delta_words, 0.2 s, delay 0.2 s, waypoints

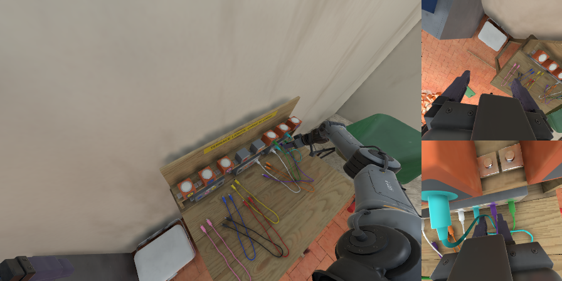R 506 753 545, -35 88 33, 83 13 55, 25. L -265 302 -67, 0 100 1, 53 0 85, 94. Base. Camera 827, 0 79 62, 100 0 0

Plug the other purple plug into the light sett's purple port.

R left 1 up 9 near 11 tipaway 0 L right 0 cw 1
